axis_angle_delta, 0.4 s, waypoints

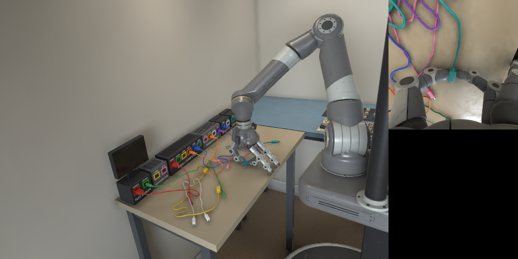R 433 26 3, -2 0 -100, -100 -2 2, 14, tips 0 -21 157, 30 124 157, 0 17 159, -30 124 157. Base. Camera -143 940 653, 63 -67 -40, -76 -64 -13

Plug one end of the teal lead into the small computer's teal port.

position: -0.1 -0.1 1.4; rotation: 0.18 0.68 -0.72 0.2; gripper: 0.0; thumb: 0.0 1.1 -0.4; index: 0.0 -1.3 1.0; middle: 0.0 -1.7 -0.8; ring: 0.0 -1.2 1.0
base: 0.0 0.0 0.0
